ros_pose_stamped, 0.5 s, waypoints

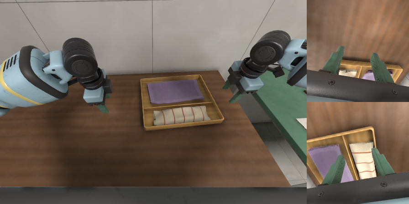R 532 -306 175, 14 2 -99, -98 -11 -15, 56. L 480 179 177, 14 1 -99, 98 10 14, 56. Base. Head 0 50. Camera 166 0 558, 64 0 -77, 0 -100 0
right_pose: {position: {x: 0.5324, y: -0.3056, z: 0.1755}, orientation: {x: -0.744, y: 0.664, z: -0.048, w: 0.056}}
right_gripper: {position: 0.0560}
left_pose: {position: {x: 0.4804, y: 0.1791, z: 0.1768}, orientation: {x: 0.667, y: 0.742, z: 0.052, w: 0.048}}
left_gripper: {position: 0.0555}
base: {forward: 0.0000, left: 0.0000, turn_left: 0.000}
head: {pan: 0.001, tilt: 0.873}

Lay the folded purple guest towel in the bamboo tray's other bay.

finished: true
